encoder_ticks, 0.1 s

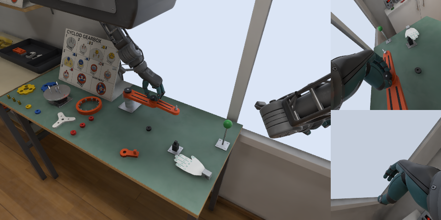R joints 21 89 -104 119 -48 -86 151, 253 -519 1102, 47 -32 -82, 68 -46 57, 55, tips 15 12 124, 24 82 125, 6 81 125, -10 41 66. L joints 59 34 -133 96 -20 -13 76, 281 90 922, 1 0 -100, -23 97 0, 23, tips 16 -28 124, 23 -66 125, 6 -66 125, -10 -40 61. Torso joints 683. Base. Camera -370 -406 1555, 63 41 -66, 55 -84 0
2284,3059,864,3406,1505,1074,3769,55,15,12,124,24,82,125,6,81,125,-10,41,66,2724,2436,536,3139,1817,1897,2913,23,16,-28,124,23,-66,125,6,-66,125,-10,-40,61,683,0,0,2048

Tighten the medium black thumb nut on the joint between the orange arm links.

2284,3060,864,3406,1505,1074,3769,54,15,12,124,24,81,125,6,81,125,-10,41,66,2805,2346,459,3059,1776,2133,2817,9,15,-43,120,22,-59,123,6,-57,122,-10,-40,59,683,0,0,2048
